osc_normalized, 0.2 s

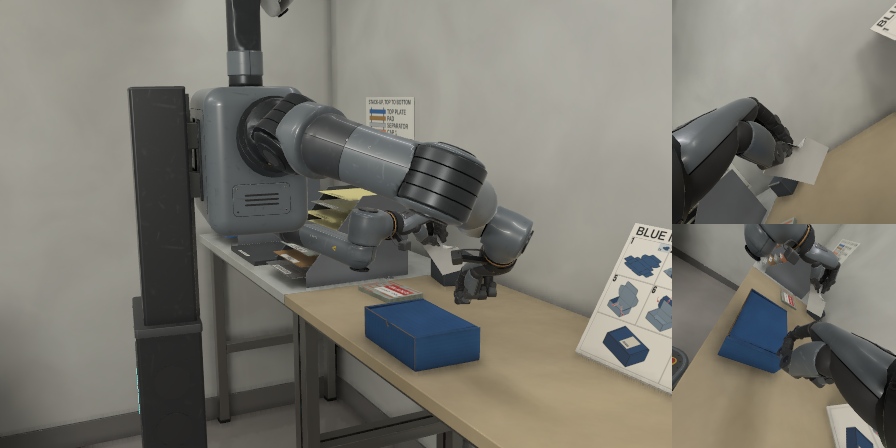R 454 -111 929, 3 13 -99, 17 98 13, 0, tips 35 77 94, 30 110 121, 6 40 65, -13 38 59. L 516 189 1009, 64 35 -68, -67 -18 -72, 0, tips 17 -43 122, 24 -54 123, 6 -50 124, -13 -49 121. Base. Camera -170 -1299 1344, 28 94 -18, 96 -29 -2

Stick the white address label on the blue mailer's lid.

[0.008, 0.000, -0.007, 0.000, 0.000, 0.000, 1.00, 0.000, 0.000, 0.000, 0.000, 0.000, 0.000, 0.000, 0.000, 0.000, 0.000, 0.000, 0.000, -0.130, -0.252, 0.013, 0.012, -0.025, -0.093, 0.99, 0.000, 0.017, 0.018, 0.000, -0.005, 0.006, 0.000, -0.004, 0.006, 0.000, 0.000, 0.000, 0.000, 0.000, 0.000]
